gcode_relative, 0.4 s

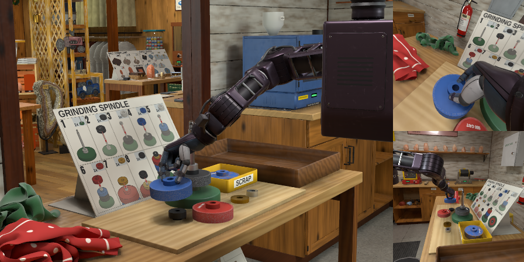R 486 48 981, 1 42 -91, 100 -2 1, 15, tips 13 20 104, 12 59 105, 6 37 53, -8 34 48, -18 34 44. Base. Camera -282 1151 1325, 53 -83 -17, -85 -53 -2

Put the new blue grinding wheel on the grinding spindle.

G91 G1 X10.9 Y-36.5 Z69.9 A3.7 B0.5 C-4.4 S0.6
M100 (thumb) -0.6 -1.0 0.9
M100 (index) -0.7 1.0 0.9
